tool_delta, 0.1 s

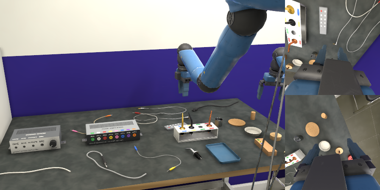R 634 514 1397, -4 98 17, 99 5 -9, 94. L 213 519 1486, 0 100 0, -31 0 95, 40. Base. Camera 688, 0 34 94, 100 0 0

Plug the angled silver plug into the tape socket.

R499500499500500500500 L500499499500500500500 B521510485
